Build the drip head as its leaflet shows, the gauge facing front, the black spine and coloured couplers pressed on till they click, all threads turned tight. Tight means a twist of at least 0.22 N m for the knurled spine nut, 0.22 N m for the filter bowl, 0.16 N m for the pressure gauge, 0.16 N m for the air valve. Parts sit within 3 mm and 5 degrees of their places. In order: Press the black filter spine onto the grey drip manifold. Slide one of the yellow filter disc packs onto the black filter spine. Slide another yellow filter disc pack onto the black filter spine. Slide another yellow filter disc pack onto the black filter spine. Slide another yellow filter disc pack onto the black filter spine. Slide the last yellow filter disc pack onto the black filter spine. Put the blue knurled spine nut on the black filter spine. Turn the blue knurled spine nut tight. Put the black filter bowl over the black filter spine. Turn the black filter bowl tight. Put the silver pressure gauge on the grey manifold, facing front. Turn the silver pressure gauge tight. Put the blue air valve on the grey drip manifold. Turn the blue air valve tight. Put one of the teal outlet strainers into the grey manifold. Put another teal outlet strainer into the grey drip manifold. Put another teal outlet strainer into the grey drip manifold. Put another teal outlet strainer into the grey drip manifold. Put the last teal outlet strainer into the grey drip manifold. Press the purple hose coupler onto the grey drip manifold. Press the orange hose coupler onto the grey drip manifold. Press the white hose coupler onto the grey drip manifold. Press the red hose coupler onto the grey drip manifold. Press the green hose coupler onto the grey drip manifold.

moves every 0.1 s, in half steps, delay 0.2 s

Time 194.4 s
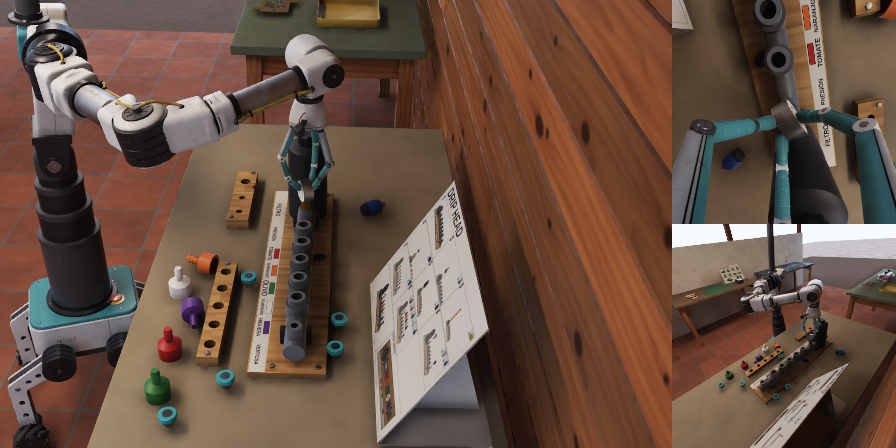C535 R484724607500600500434500575018t500486698i521510700m492502696e410668559

R492496497499562503500t500509497i479490493m507499497
R492496497500558500500t500510497i478490493m508498497
R490496496500548500500i477490493m508498497
R488496498500534500500t500511496i475490492m508497497
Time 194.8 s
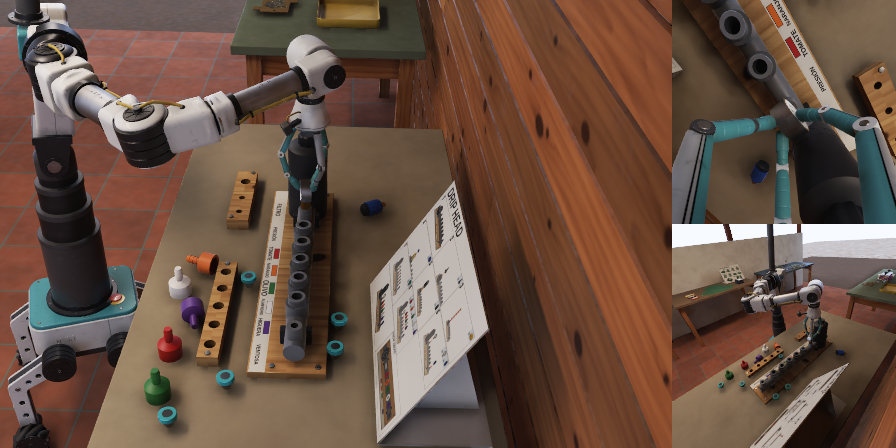C535 R484724606500600500469500595018t500486698i523509700m493502696e410669559

R488498498499526503500m507498497
R487496499499522503500t500509497i476492493m505499498
R487496499498522501500i476493493m504499499
R494494502500500500500m503499499
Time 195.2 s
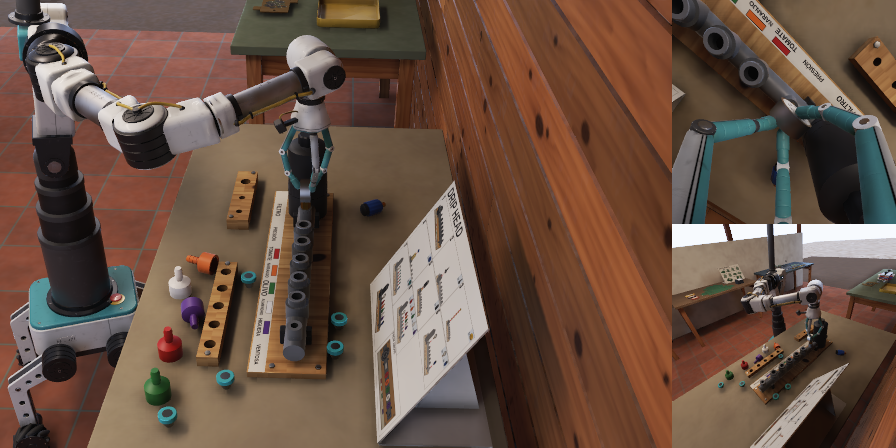C535 R485724606500600501482500598017t500487698i525507700m495502695e410669559

Rt500508497
hold
hold
hold
